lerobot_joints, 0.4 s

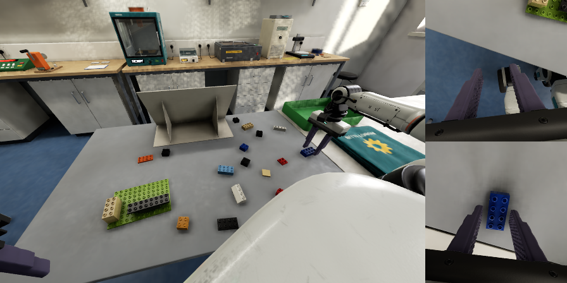R joints 102 110 -105 80 -93 86 -103, 216 -704 32, 0 0 -100, 96 -29 0, 45. L joints 121 49 -110 124 -71 82 -110, 361 189 152, 0 0 -100, 0 -100 0, 45. Torso joints 293. Base. Head -39 41. Camera 136 -53 490, 59 -47 -66, -63 -78 0
{"right_j1.pos": 101.7, "right_j2.pos": 109.8, "right_j3.pos": -104.8, "right_j4.pos": 79.6, "right_j5.pos": -93.2, "right_j6.pos": 85.5, "right_j7.pos": -102.6, "right_grip.pos": 35, "left_j1.pos": 121.1, "left_j2.pos": 48.9, "left_j3.pos": -110.4, "left_j4.pos": 123.8, "left_j5.pos": -71.4, "left_j6.pos": 82.2, "left_j7.pos": -110.0, "left_grip.pos": 35, "t1.pos": 293.5, "forward.pos": 0.0, "left.pos": 0.0, "turn_left.pos": 0.0, "pan.pos": -38.9, "tilt.pos": 41.2}

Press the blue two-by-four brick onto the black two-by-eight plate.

{"right_j1.pos": 101.7, "right_j2.pos": 109.6, "right_j3.pos": -105.1, "right_j4.pos": 79.8, "right_j5.pos": -93.1, "right_j6.pos": 85.0, "right_j7.pos": -102.5, "right_grip.pos": 4, "left_j1.pos": 121.1, "left_j2.pos": 48.8, "left_j3.pos": -110.4, "left_j4.pos": 123.8, "left_j5.pos": -71.4, "left_j6.pos": 82.2, "left_j7.pos": -109.9, "left_grip.pos": 35, "t1.pos": 293.5, "forward.pos": 0.1, "left.pos": 0.1, "turn_left.pos": 0.0, "pan.pos": -38.9, "tilt.pos": 41.2}
